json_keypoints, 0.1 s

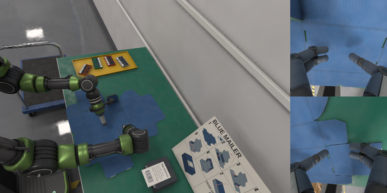R 605 -178 37, 0 13 -99, 0 -99 -13, 46, tips 0 -32 130, 12 31 131, -12 31 131. L 520 1 35, 14 1 -99, 8 -100 0, 46, tips 0 32 129, 12 -31 131, -12 -31 131. Base. Camera 403 -536 913, 36 53 -76, 91 -38 16
{"right": {"points": [605.3, -193.5, 156.2, 605.5, -145.5, 41.4, 605.3, -210.7, 33.0], "thumb": [0.0, -31.7, 129.7], "index": [11.5, 31.1, 130.7], "middle": [-11.5, 31.1, 130.9]}, "left": {"points": [503.7, -0.4, 153.6, 522.6, -32.0, 34.7, 517.5, 33.6, 34.7], "thumb": [0.0, 32.1, 129.3], "index": [11.5, -30.7, 130.9], "middle": [-11.5, -30.7, 130.5]}, "base": [0.0, 0.0, 0.000]}

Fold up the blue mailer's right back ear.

{"right": {"points": [611.8, -194.2, 156.3, 610.8, -145.9, 41.5, 612.1, -211.6, 33.0], "thumb": [0.0, -32.4, 130.0], "index": [11.5, 31.2, 130.6], "middle": [-11.5, 31.0, 130.8]}, "left": {"points": [503.9, -0.1, 153.8, 522.9, -31.9, 35.0, 517.8, 33.9, 34.9], "thumb": [0.0, 32.1, 129.2], "index": [11.5, -31.1, 131.0], "middle": [-11.5, -30.9, 130.4]}, "base": [0.0, -0.1, 0.000]}
